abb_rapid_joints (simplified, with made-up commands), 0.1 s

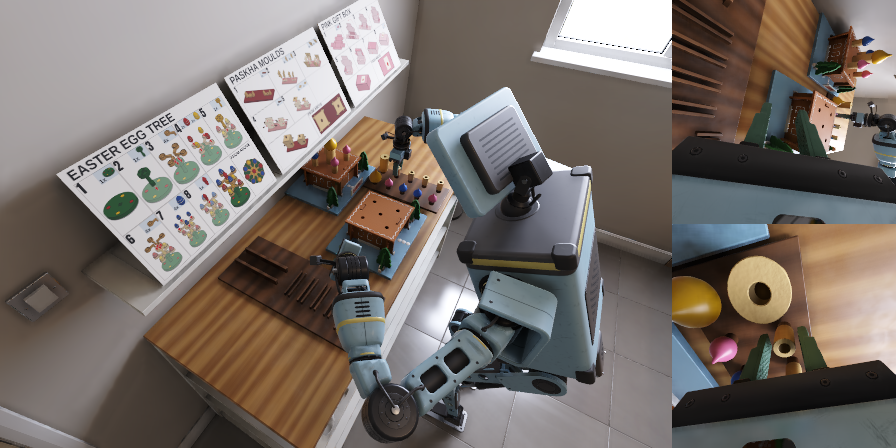R joints 126 52 -103 79 -84 83 -155, 583 -390 888, 0 1 -100, 1 -100 -1, 36. L joints 116 72 -77 125 91 -50 66, 510 219 1022, 50 -56 -66, 2 -75 66, 33. Torso joints 377. Base. Camera 180 771 1858, 36 -57 -74, -86 -51 -1
T_ROB_R: MoveAbsJ [126.3,52.3,-103.4,78.8,-83.6,83.2,-154.9], v10, fine, tool0;
T_ROB_R: g_MoveTo 35.6;
T_ROB_L: MoveAbsJ [116.1,72.2,-76.7,124.7,91.0,-50.3,66.3], v10, fine, tool0;
T_ROB_L: g_MoveTo 32.6;
Set_torso [377.4];
Set_base [0.0,0.0,0.0];

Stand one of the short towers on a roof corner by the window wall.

T_ROB_R: g_MoveTo 23.6;
